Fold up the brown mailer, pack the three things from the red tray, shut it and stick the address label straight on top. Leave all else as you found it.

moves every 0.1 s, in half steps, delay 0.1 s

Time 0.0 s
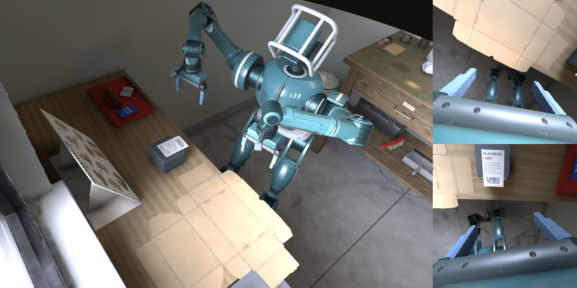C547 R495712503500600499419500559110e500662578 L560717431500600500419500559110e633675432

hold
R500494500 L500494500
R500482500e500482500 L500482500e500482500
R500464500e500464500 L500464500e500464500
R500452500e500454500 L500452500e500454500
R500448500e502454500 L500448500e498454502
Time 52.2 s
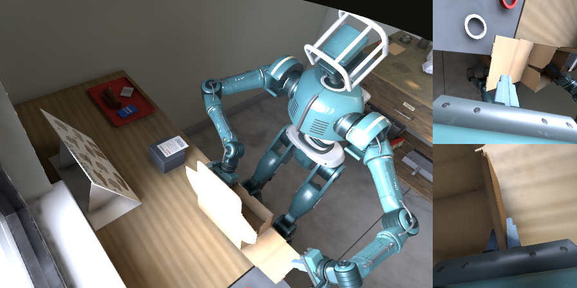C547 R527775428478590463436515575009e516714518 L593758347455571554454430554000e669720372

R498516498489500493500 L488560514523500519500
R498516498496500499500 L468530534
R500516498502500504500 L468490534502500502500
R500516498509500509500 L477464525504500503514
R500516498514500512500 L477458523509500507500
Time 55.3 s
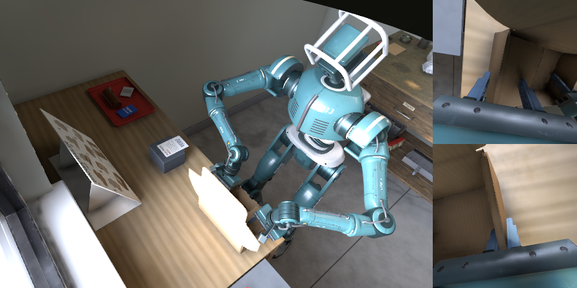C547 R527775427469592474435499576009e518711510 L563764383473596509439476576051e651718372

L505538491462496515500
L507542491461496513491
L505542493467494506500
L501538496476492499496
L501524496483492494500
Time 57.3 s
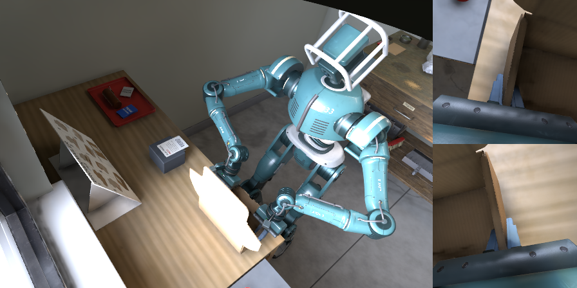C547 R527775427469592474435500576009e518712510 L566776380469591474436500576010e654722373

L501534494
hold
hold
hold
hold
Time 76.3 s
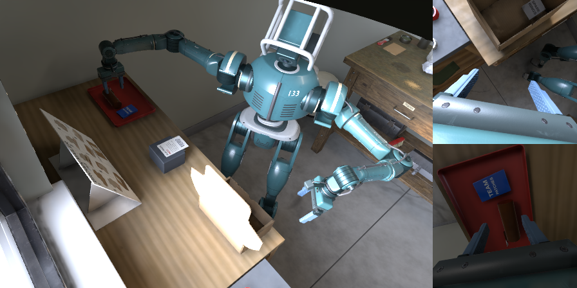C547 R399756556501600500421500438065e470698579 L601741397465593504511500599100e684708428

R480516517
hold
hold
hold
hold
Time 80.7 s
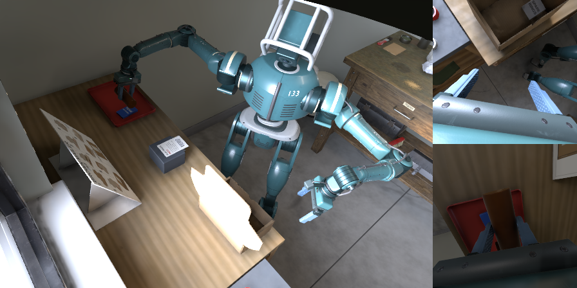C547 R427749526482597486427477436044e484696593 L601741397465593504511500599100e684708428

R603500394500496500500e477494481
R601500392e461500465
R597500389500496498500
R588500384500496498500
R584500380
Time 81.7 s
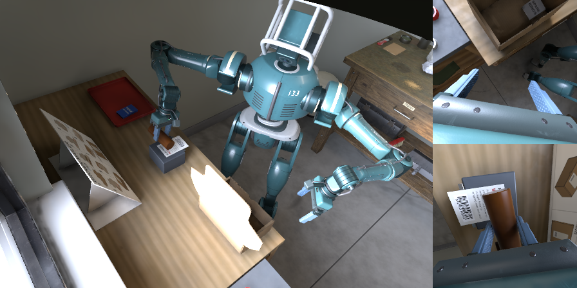C547 R475748468483598486431478431044e456699549 L601741397465593504511500599100e684708428

R620498412500496500500e485506349
R622498416e504504340
R620500414500496500500e520504340
R611500407
R604500400
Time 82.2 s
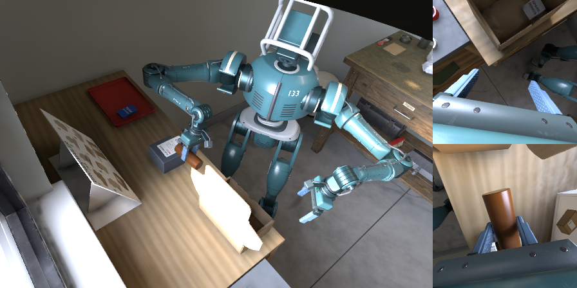C547 R505748445483598486433478429044e459700507 L601741397465593504511500599100e684708428

R597502393
R591502388
R588502386e583496391
R586504384e594496399
R586502382e603494408
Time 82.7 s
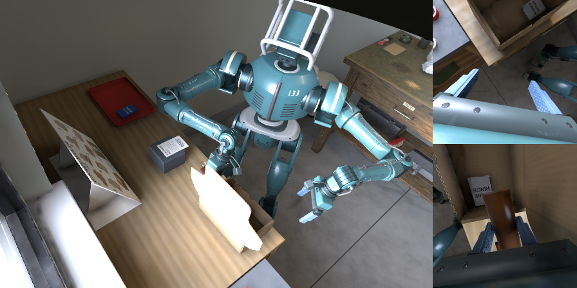C547 R527749418483598487433478429044e480700475 L601741397465593504511500599100e684708428

R584506384
R575516390
R562538401
R535578429
R513608456
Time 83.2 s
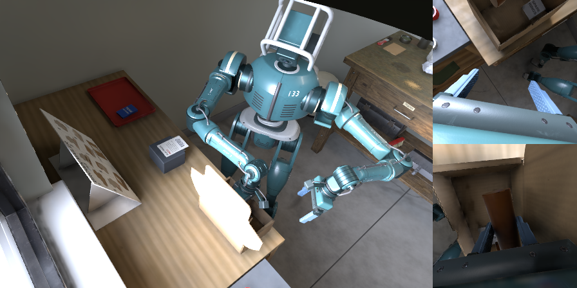C547 R545757393483598487433479429044e507704459 L601741397465593504511500599100e684708428

R499596480
R497564494
R496536499e500510502
R496526501500500500510
R498512498500500500506
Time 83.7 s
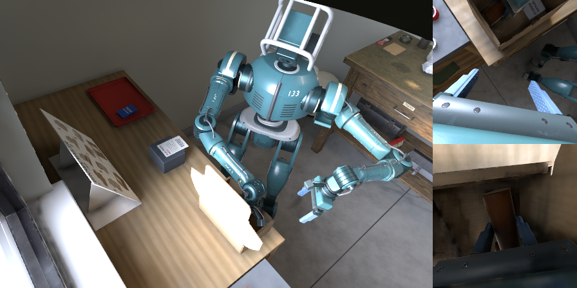C547 R545773390483598486433478429044e511711459 L601741397465593504511500599100e684708428

hold
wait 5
R500500502
hold
hold
R500500500
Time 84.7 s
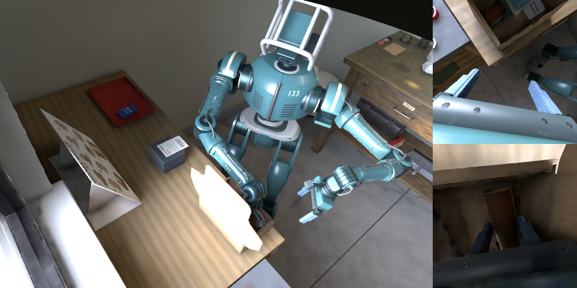C547 R545774390483598486433478429050e511711459 L601741397465593504511500599100e684708428

hold
R500496500
R500480500
R500460500
R500444500
R499434504
R491422527
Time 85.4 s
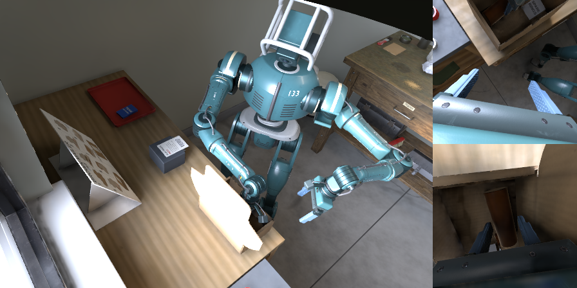C547 R545763390483598486433478429050e509706459 L601741397465593504511500599100e684708428

R481418557
R457440586
R435468605500500500500e388486559
R422488617e383492575
R421490621e392496584
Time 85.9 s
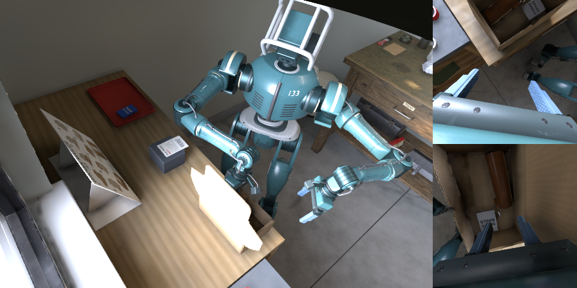C547 R531749416483597485433477429050e485701470 L601741397464593504511500599100e684708428

R421492621e401500593
R419492621e410496602
R414490618504502498500
R410488614505502495540
R405490609507502495540
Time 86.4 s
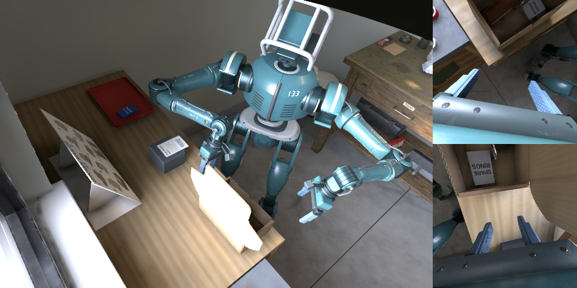C547 R509746446485598486432479430055e462700499 L601741397464593504511500599100e684708428

R398494604507502495540
R391498595507502495540
R384502589505502495540
R385506591505502495533
R389506597505502495500
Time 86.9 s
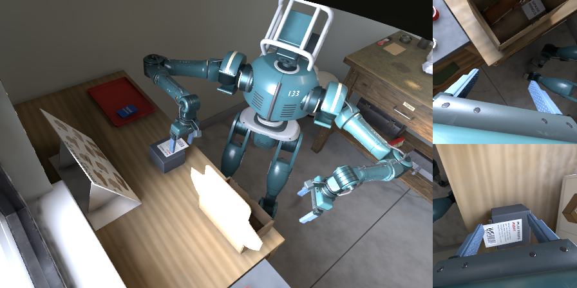C547 R480746470489599491430486430100e455699540 L601741397464593504511500599100e684708428

R403504607505502493500
R414504614505502495500
R418504615505502495500
R414506614505502495500e558494608
R409504610505502495500
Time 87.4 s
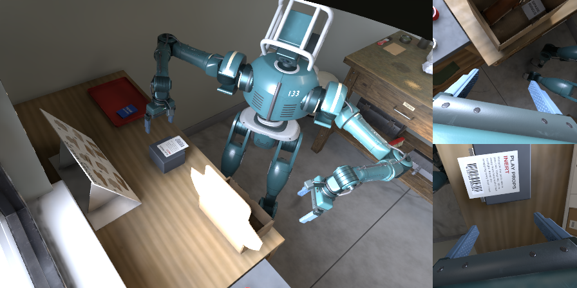C547 R456748500494600495429492431110e468696575 L601741397464593504511500599100e684708428

R406504605505502495500
R404506603505502495500
R400506603505502495500e531496534
R400508601505502495500e519500520
R404516599e507502507
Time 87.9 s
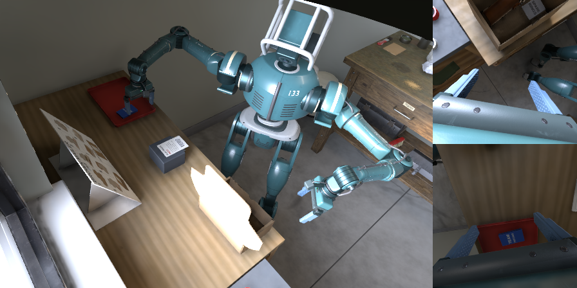C547 R431750527500600499427499432110e477695587 L601741397464593504511500599100e684708428

R411538594504500498500e505502505
R424556582e498506498
R454544550e496506497
R482518516e498500496
hold
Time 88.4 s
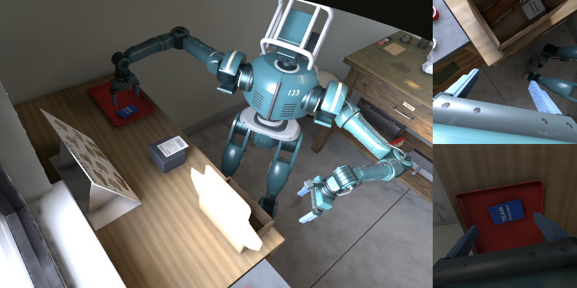C547 R418758541501600500427500432110e477695587 L601741397465593504511500599100e684708428

hold
hold
hold
hold
R500500498
R499500496
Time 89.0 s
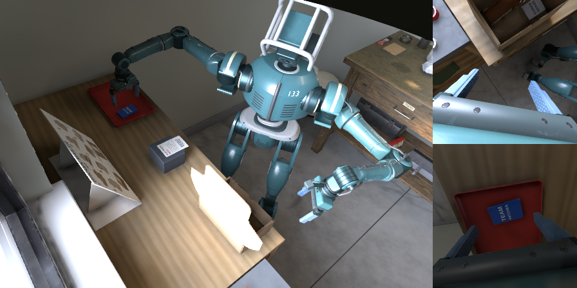C547 R418758541500600500427500432110e477695587 L601741397465593504511500599100e684709428

hold
hold
hold
R496540502500494500500
R493578505500486500500
R493584505
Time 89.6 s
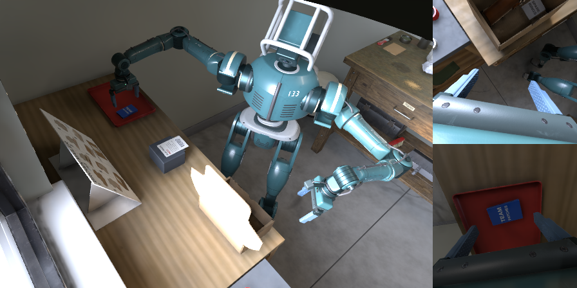C547 R417766541500600500430500428110e476696586 L601741397464593504511500599100e684709428

R498562502
R500540500
R500526502
R500514500
hold
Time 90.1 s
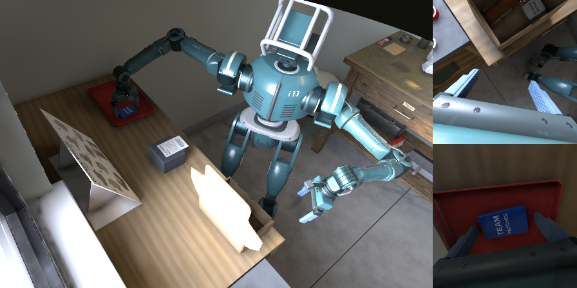C547 R417776541500600500431500427110e474697584 L601741397465593504511500599100e684709428

hold
R500498500500500500460
R500500500500500500460
R500500500500500500460
R500500500500500500460
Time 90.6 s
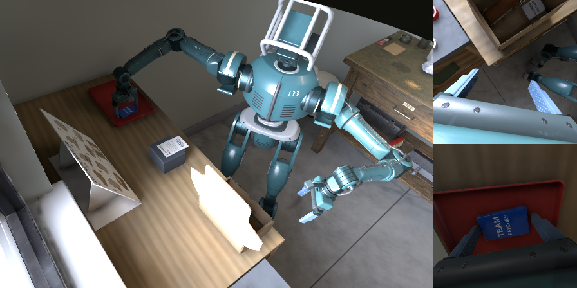C547 R417777541500600500431500427091e474697584 L601741397465593504511500599100e684709428

R500500500500500500490
R500500500500500500490
R500500500500500500490
R500500500500500500490
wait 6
R500500502
hold
hold
hold
R500488500
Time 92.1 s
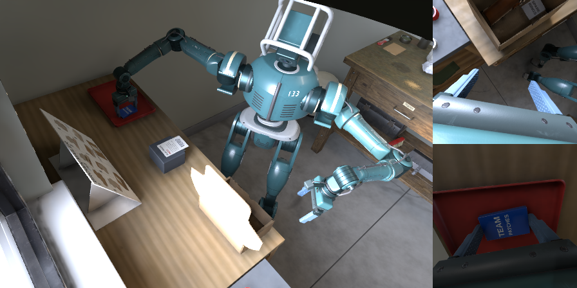C547 R417776541500600500431500427088e474696584 L601741397465593504511500599100e684709428

R500470498
R507432491500504500500e514502516
R520400481500512500500
R544398462500528500500
R567420441502542500500
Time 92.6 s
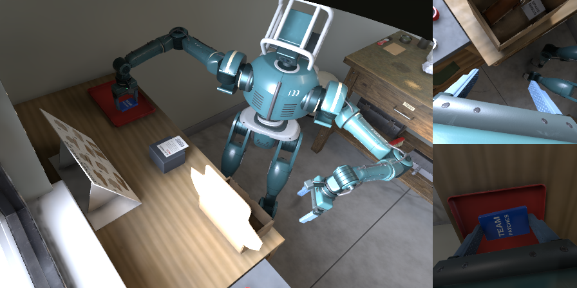C547 R423756536499600500422499437088e478695587 L601741397465593504511500599100e684708428

R585452423502548500500
R596480415500548498500
R604496412500548498500e486502486
R605500408500550498500e474508473
R605500406500550498500e465510462
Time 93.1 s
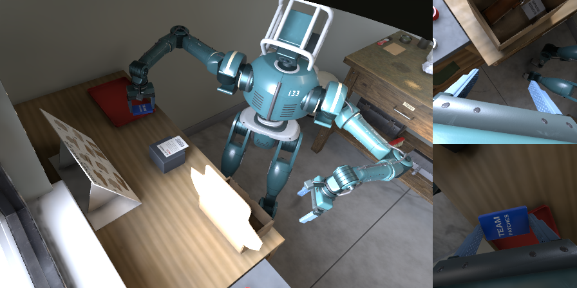C547 R448752513499600501403499477088e475695585 L601741397465593504511500599100e684709428

R601500405498550498500
R599500403500550498500
R596500399500548498500
R591500394500548498500
R587502394500550500500
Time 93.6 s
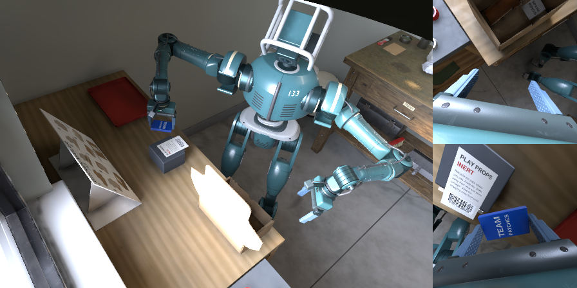C547 R473751487500600501402500521088e462697565 L601741397465593504511500599100e684708428

R592500400498550500500
R601500408498548500500e469510365
R612498417498548498500
R617498423500550498500
R619500424500550498500
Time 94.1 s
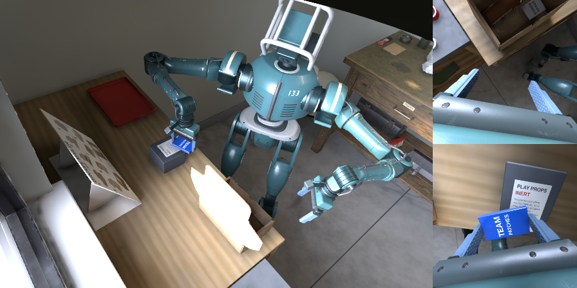C547 R498751467500600500418500557088e455700528 L601741397465593504511500599100e684708428

R615500421500548500500
R608500412500534500500e544504351
R599502405498518500500e557498362
R590502398498508498500e569498374
R585502394e573502390
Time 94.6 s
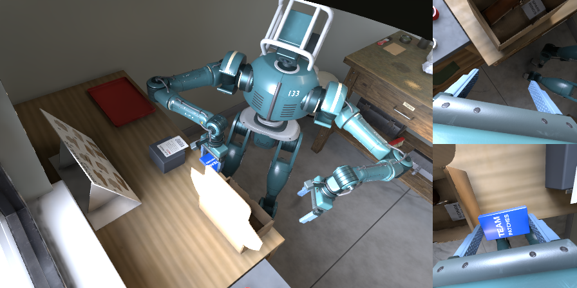C547 R525751443500600501435499576088e467701490 L601741397465593504511500599100e684708428

R585504392e584500397
R585504392
R585502390498500500500
R583506393
R574520400
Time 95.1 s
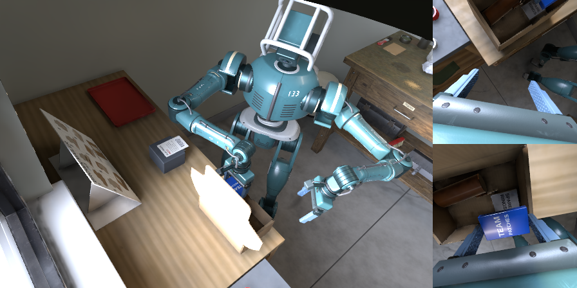C547 R548752416500600501435499576088e492701466 L601741397465593504511500599100e684708428

R561542412
R538580437
R518606463e543546490
R502596484
R495564495
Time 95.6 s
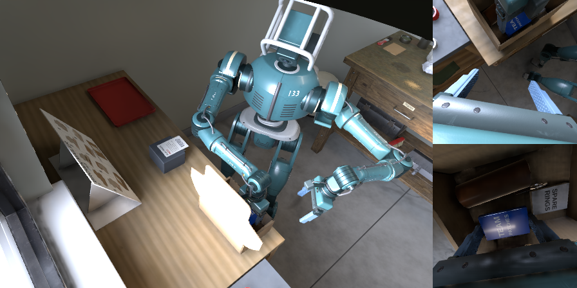C547 R558772402500600500435500576088e510710459 L601741397465593504511500599100e684708428

R494540501
R496524499498500500510 L500498498502496502460
R498512500500500500507 L492482481507480505460
L486470466513464508460
L487476473511472507460
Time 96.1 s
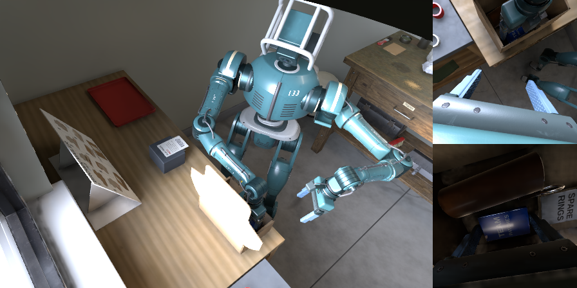C547 R557777402500600500435500576095e510713460 L599737392460592503495494600076e683708427

L495490489
hold
L500500500
hold
hold
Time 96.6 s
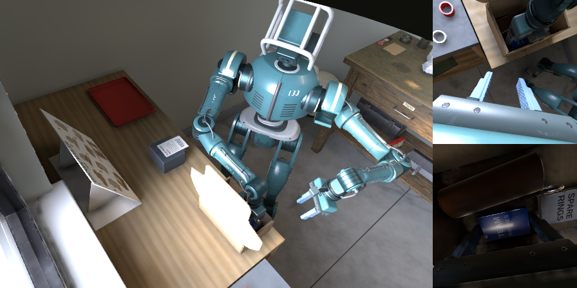C547 R557777402500600500435500576095e510713460 L599737392460591503493493600050e682708427

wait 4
R500480502 L492482481507480505500
R500458502 L484468466513462510500
R500430500 L486474472509470509500
R500414502
R500402514e482448500 L500498498500498500500
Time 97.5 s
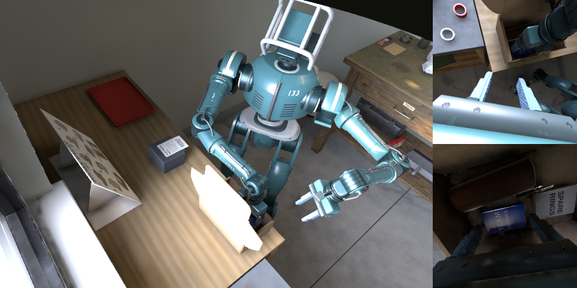C547 R557764402500600500435500576095e508707459 L596732387455589501476487596050e680707425

R496404533500500500460e467446508
R491416554500498500460 L500500500
R481432569498492500460
R454452564492472499467
R428466552483452496500
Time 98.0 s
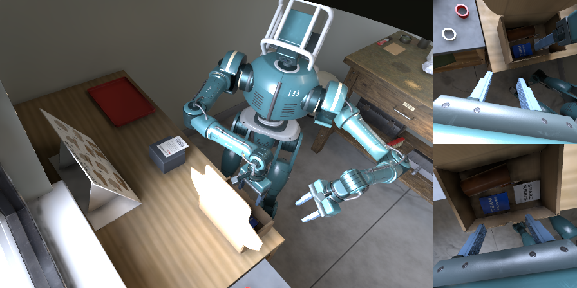C547 R553744415500600496429503570065e494697465 L597732387455589501476486596050e680707425

R411476542479440497500
R404478540479438497500
R404478538479438497500e405504595
R404478538477438497500e415502606
R404478536477438497500
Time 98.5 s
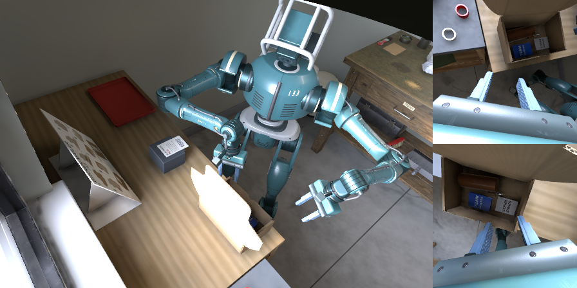C547 R531738425509598481405514526050e468698488 L596732387455589501476486596050e680707425

R404476536477438497500
R406478536479438497500
R406478538479438497500
R406478536477438497500
R410478534478442499500
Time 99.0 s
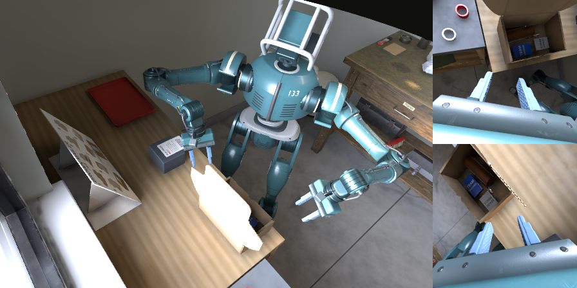C547 R506732435526592471407517469050e456701518 L596732387455589501476486596050e680707425

R442486521486462500500
R479496509
hold
hold
hold
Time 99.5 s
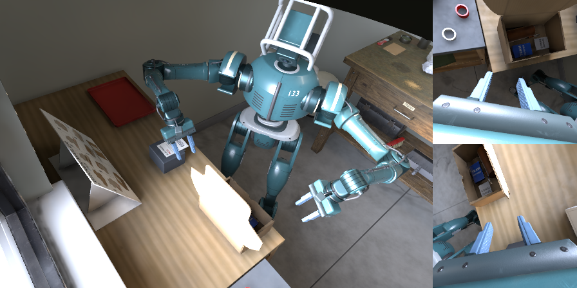C547 R496729439533589470416514448050e455701524 L596732387455589501476486596050e680707425

hold
hold
B500504496
B500509491
B499514486
B499518481
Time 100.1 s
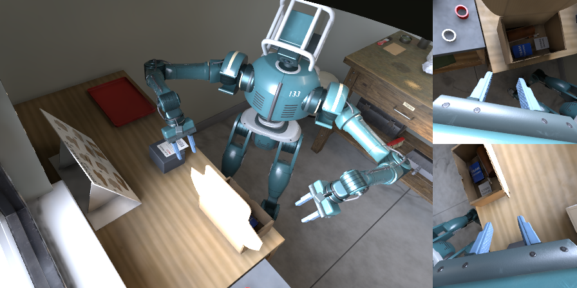C547 R497729440533589469415514450050e458701526 L596732385455589502478487597050e681707422

B499522477
B499526473
B498530469
B498533466
B498535463
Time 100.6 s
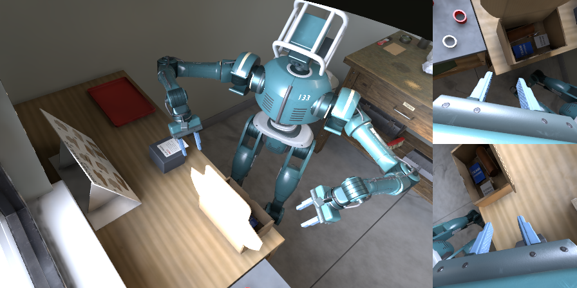C547 R502729445529589466410514459050e473701535 L596732381455589507488487598050e683707408

B499536461
B499538460
B499539460
B498539459
B499539459
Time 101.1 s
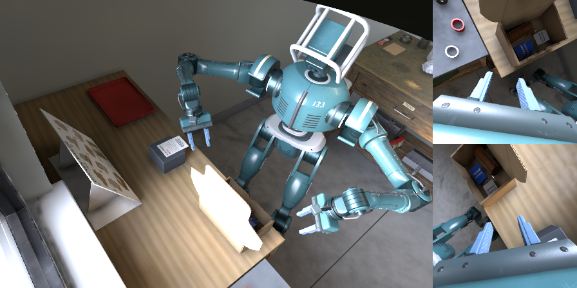C547 R511729451524589462405513472050e494701544 L593732374457589513502486599050e684707389

B499538461
B499536463
B498533465
B498531467
B499528471
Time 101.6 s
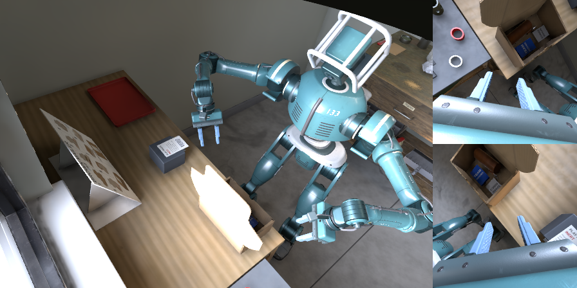C547 R519729456519589459402514485050e515701551 L591732369459589519516486598050e683707371

B499524475
B499520479
B499515483
B499511488
B500506493
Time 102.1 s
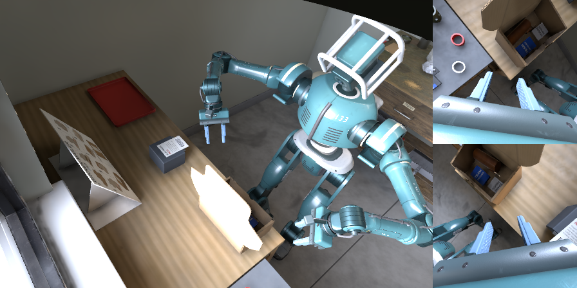C547 R523729458516589458401513492050e526701553 L589732366460589522523486596050e681707361

hold
hold
hold
hold
hold
hold
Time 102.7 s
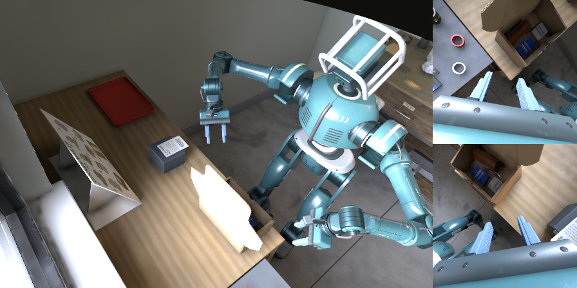C547 R523729458515589458401514493050e527701553 L588732365460589522523486596050e680707361

R473500461486484502500 L451496482503524520500
R448500424474468501500 L405490466503548540500
R436504407470462502500 L384492458504556548500
R441502413468464502500 L392490461504552546500
R443500415466464504500 L426490475502536534500
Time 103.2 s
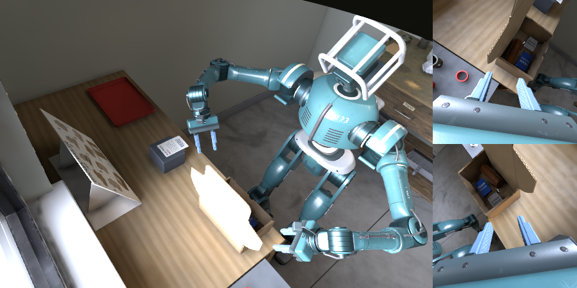C547 R512729441526580446406508467050e523706539 L568730358447574541558496581050e663712362

R438500409466464504500 L465496490500516516500
R460512424476474503500e495512416 L484510504
R491522449488488502500 L482522514
R512530466 L476532521
R517534472500500500460 L474532521500500500460
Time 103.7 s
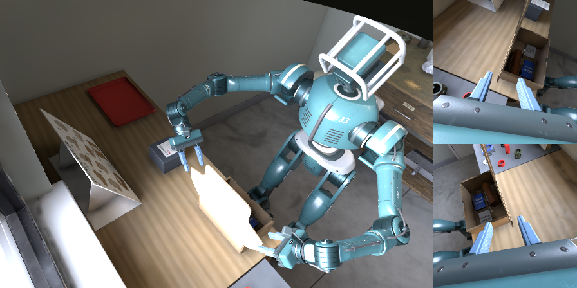C547 R505733425536571439414500449050e522710522 L561734359445571545564500577050e656714364

R512524480500502500460 L482524514500500500460
R505510491500500500460 L493510507500500500460
R502502500500500500462 L498500502500500500462
hold
hold
